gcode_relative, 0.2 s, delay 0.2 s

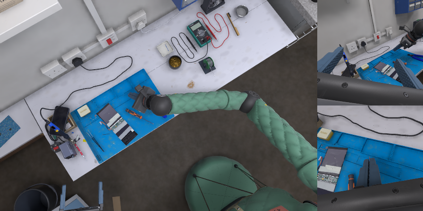R 842 177 830, 64 38 -67, 51 -86 -1, 1. L 603 493 1032, 86 -50 -7, -48 -76 -43, 110. Camera 603 171 1804, 13 -8 -99, -54 -84 -1

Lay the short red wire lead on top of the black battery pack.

T1 G91 G1 X-21.9 Y42.8 Z-5.0 A0.3 B-0.8 C3.5 S1.0
